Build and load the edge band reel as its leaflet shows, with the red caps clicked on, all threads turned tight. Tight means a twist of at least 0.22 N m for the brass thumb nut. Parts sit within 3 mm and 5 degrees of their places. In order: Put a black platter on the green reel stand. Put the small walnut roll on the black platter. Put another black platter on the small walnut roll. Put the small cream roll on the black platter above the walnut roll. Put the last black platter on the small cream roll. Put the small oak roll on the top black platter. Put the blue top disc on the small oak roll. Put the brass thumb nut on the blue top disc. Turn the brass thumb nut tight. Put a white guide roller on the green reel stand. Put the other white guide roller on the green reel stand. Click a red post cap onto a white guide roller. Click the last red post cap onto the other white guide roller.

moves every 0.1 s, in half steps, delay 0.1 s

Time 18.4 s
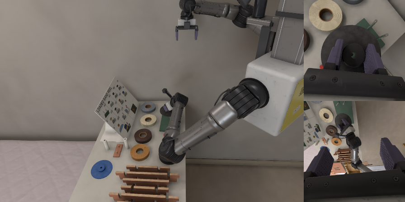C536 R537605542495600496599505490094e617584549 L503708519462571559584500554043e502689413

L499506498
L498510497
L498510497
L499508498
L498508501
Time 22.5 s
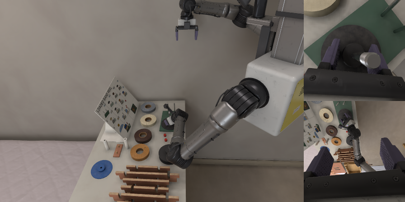C536 R537605542495600496599505490094e617584549 L502738519462571559584500554054e511696411

L508476477
L512466461498496501500e496496465
L505464444497492504500e496494456
L490470434496488505500e492490449
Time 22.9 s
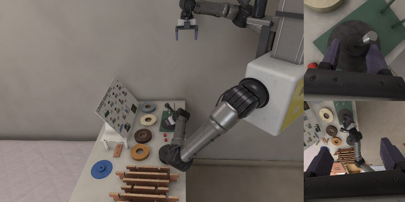C536 R537605542495600496599505490094e617584549 L504731511459571557582501557054e510695404

L461478439494482506500
L432486456494480506500
L407492474494478506500
L392498488492478507500
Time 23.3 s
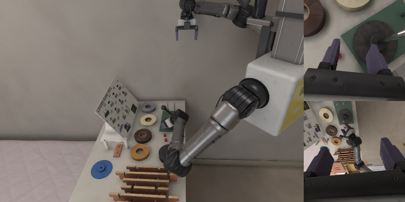C536 R537605542495600496599505490094e617584549 L494728501451571550575506566054e507692398

L390500496493478508500
L395500497495480507500
L415498500496484505500
L440498499496488505500
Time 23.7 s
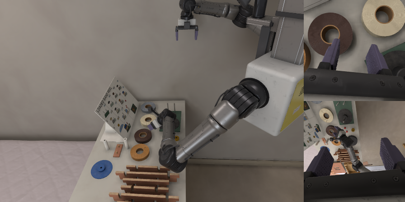C536 R537605542495600496599505490094e617584549 L470728500440571537563513577054e502688402

L466500501497492504500
hold
hold
L500500500
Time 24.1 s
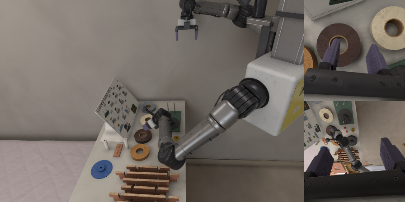C536 R537605542495600496599505490094e617584549 L465728500437570534560515579054e501687403

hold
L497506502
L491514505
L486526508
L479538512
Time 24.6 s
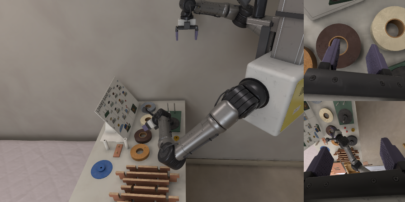C536 R537605542495600496599505490094e617584549 L464729501437570534560515579054e501688404

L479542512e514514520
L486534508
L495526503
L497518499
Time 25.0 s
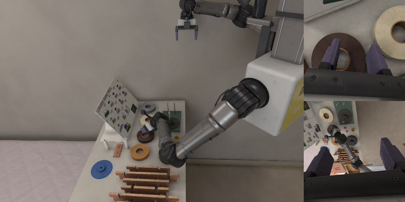C536 R537605542495600496599505490094e617584549 L460738503438570534560515579054e504690408

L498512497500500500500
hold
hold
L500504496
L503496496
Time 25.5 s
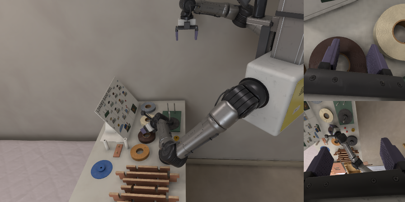C536 R537605542495600496599505490094e617584549 L460738503437570534560515579054e504690408

L512480493
L521464493
L532458491
L541462488
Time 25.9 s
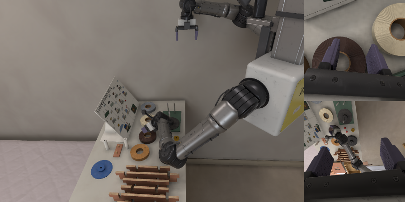C536 R537605542495600496599505490094e617584549 L463734502437570534560515579054e503689406

L540472489
L526480492
L510490497
hold
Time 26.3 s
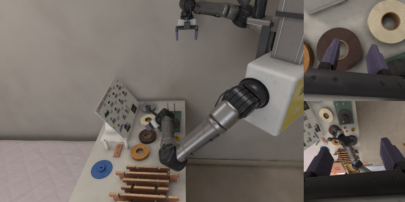C536 R537605542495600496599505490094e617584549 L470728500437570534560515579054e503689403

hold
L497512504
L494524506
L491536508
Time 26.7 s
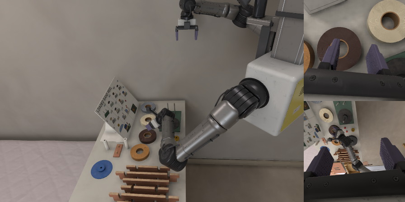C536 R537605542495600496599505490094e617584549 L470729500437570534560515579054e503689403

L488544507
L490540506
L495530503
L498518501
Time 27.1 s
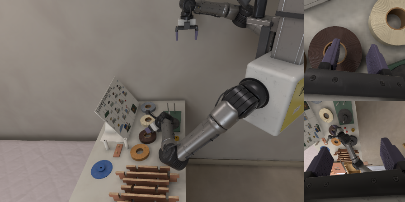C536 R537605542495600496599505490094e617584549 L468737501437570534560515579054e505691405

L499512498
L500506500
hold
hold
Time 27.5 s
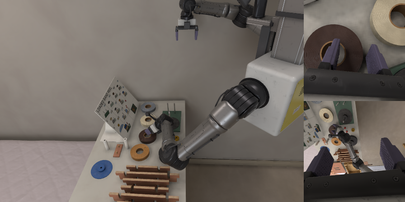C536 R537605542495600496599505490094e617584549 L468740501437570534560515579054e505692406

hold
L500500500500500500468
hold
hold
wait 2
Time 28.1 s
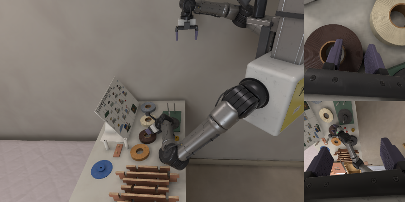C536 R537605542495600496599505490094e617584549 L468740502437570534560515579038e505692406

hold
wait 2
L500496500
L503488501
L507472505500502500500
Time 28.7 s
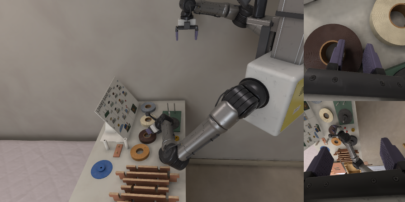C536 R537605542495600496599505490094e617584549 L468739501438570534560514579037e505691406

L518454511500506500500
L531438519498510501500e494492501
L547426526498512501500
L558420534500516500500
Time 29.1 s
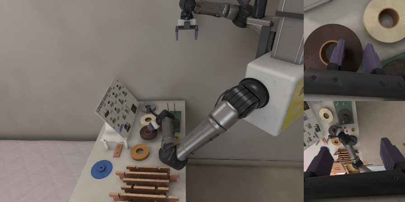C536 R537605542495600496599505491094e617584549 L473729504440570537564515576037e504690406

L559420536500516500500
L559420536500516500500
L562422536500516500500
L565434537500518500500
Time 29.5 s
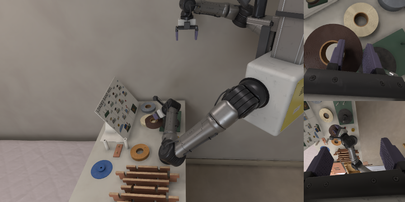C536 R537605542495600496599505490094e617584549 L484714511444570543571514569037e502688409

L571456540500518500500
L577482544500516500500e519518546
L579502543501514502500e528524546
L569514537501512502500e528520537
